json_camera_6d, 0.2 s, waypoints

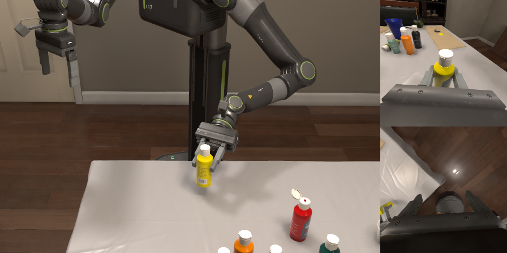R -351 -136 1168, -5 87 50, -78 -34 52, 106. L 38 101 1163, -40 75 -54, -91 -23 35, 41. Camera 1575, 1 -84 -54
{"right": {"position": [-0.351, -0.136, 1.168], "rotation": [-0.622, 0.364, -0.694, -0.782, -0.343, 0.521], "gripper": 0.106}, "left": {"position": [0.038, 0.101, 1.163], "rotation": [-0.133, -0.624, -0.770, -0.909, -0.234, 0.346], "gripper": 0.041}}

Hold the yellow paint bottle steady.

{"right": {"position": [-0.358, -0.136, 1.160], "rotation": [-0.510, 0.340, -0.790, -0.856, -0.288, 0.429], "gripper": 0.066}, "left": {"position": [0.019, 0.061, 1.142], "rotation": [-0.151, -0.635, -0.758, -0.881, -0.261, 0.394], "gripper": 0.032}}
